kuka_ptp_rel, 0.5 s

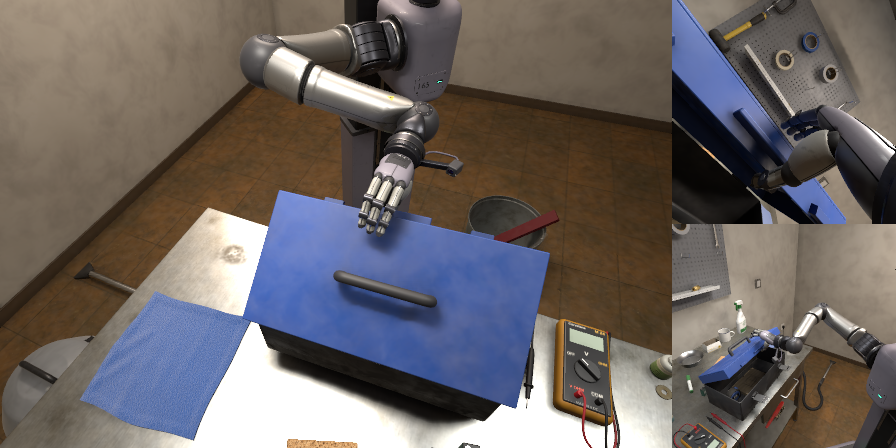R joints 131 66 47 122 -160 -94 98, 533 -340 260, 46 -55 -70, 53 -46 71, 69, tips 13 -2 104, 17 79 106, 3 80 105, -11 80 103. Torso joints 773. Camera 858 -530 693, -62 22 -75, 37 93 -3

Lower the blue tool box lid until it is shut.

PTP_REL {A1 -2.23, A2 -14.53, A3 -15.99, A4 5.91, A5 -1.39, A6 -13.74, A7 23.64}
GRIP(66.9)
